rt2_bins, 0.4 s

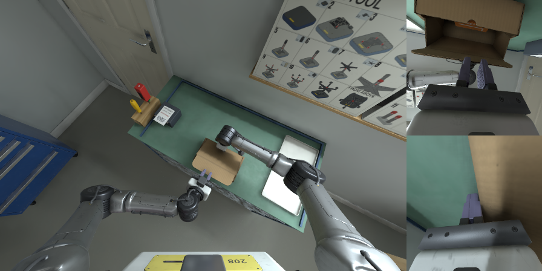R 467 -114 58, 6 -4 -100, -87 49 -7, 0. L 289 -13 168, 71 -39 -59, 48 88 0, 18. Base. Head 0 69. Camera 216 0 853, 36 0 -93, 0 -100 0

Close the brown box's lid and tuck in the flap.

0 129 128 129 120 115 129 255 143 120 91 128 127 127 206 128 128 128 128 128
